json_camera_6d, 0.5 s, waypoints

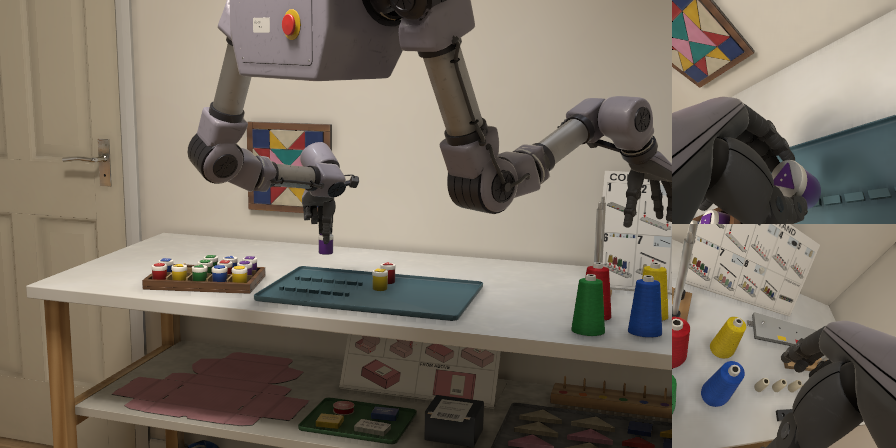R 588 -12 1787, 0 98 20, 79 -12 60, 96, tips 15 -12 123, 26 105 124, 5 106 125, -16 106 122, -40 102 103. L -24 29 2293, 1 98 20, 2 20 -98, 31, tips 15 -23 125, 22 -69 126, 5 -69 125, -12 -43 56, -28 -40 51. Base. Camera 610, 0 -98 -20
{"right": {"position": [0.588, -0.012, 1.787], "rotation": [-0.610, -0.159, 0.776, 0.792, -0.123, 0.598], "gripper": 0.096, "thumb": [0.015, -0.012, 0.123], "index": [0.026, 0.105, 0.124], "middle": [0.005, 0.106, 0.125], "ring": [-0.016, 0.106, 0.122], "little": [-0.040, 0.102, 0.103]}, "left": {"position": [-0.024, 0.029, 2.293], "rotation": [1.000, -0.010, 0.021, 0.023, 0.202, -0.979], "gripper": 0.031, "thumb": [0.015, -0.023, 0.125], "index": [0.022, -0.069, 0.126], "middle": [0.005, -0.069, 0.125], "ring": [-0.012, -0.043, 0.056], "little": [-0.028, -0.040, 0.051]}, "base": [0.000, 0.000, 0.000]}

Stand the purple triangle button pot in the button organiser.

{"right": {"position": [0.588, -0.012, 1.787], "rotation": [-0.610, -0.158, 0.776, 0.792, -0.124, 0.598], "gripper": 0.096, "thumb": [0.015, -0.012, 0.123], "index": [0.026, 0.105, 0.124], "middle": [0.005, 0.106, 0.125], "ring": [-0.016, 0.106, 0.122], "little": [-0.040, 0.102, 0.103]}, "left": {"position": [-0.225, 0.026, 2.309], "rotation": [0.957, -0.057, 0.283, 0.289, 0.195, -0.937], "gripper": 0.016, "thumb": [0.016, -0.035, 0.122], "index": [0.022, -0.063, 0.124], "middle": [0.005, -0.064, 0.124], "ring": [-0.012, -0.043, 0.056], "little": [-0.027, -0.040, 0.051]}, "base": [0.000, 0.000, 0.000]}
